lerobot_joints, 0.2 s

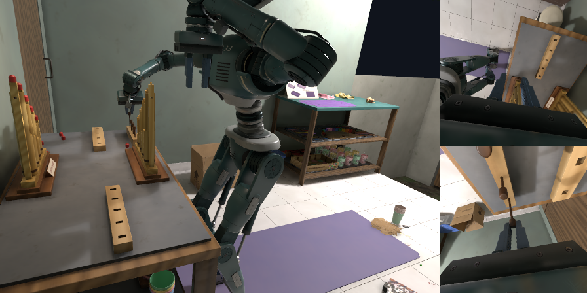R joints 77 63 -95 112 -124 105 -39, 402 -400 125, 0 -57 -82, 100 0 0, 11. L joints 108 75 -74 123 -66 115 -35, 315 315 364, 0 0 -100, 100 2 0, 31. Torso joints 429. Base. Camera 563 1011 456, -40 -85 -33, -91 40 8
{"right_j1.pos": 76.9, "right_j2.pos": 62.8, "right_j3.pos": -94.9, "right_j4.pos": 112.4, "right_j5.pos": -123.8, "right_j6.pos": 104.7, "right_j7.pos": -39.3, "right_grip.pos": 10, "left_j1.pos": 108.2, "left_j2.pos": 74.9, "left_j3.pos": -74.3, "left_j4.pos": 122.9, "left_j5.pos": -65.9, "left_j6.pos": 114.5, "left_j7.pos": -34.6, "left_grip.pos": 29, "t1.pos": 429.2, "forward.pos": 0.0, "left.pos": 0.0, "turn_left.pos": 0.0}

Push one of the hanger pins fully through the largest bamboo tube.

{"right_j1.pos": 79.2, "right_j2.pos": 64.0, "right_j3.pos": -92.9, "right_j4.pos": 114.2, "right_j5.pos": -121.2, "right_j6.pos": 107.0, "right_j7.pos": -40.5, "right_grip.pos": 0, "left_j1.pos": 108.2, "left_j2.pos": 74.9, "left_j3.pos": -74.3, "left_j4.pos": 122.9, "left_j5.pos": -66.0, "left_j6.pos": 114.5, "left_j7.pos": -34.6, "left_grip.pos": 29, "t1.pos": 429.3, "forward.pos": -0.1, "left.pos": 0.2, "turn_left.pos": 0.0}
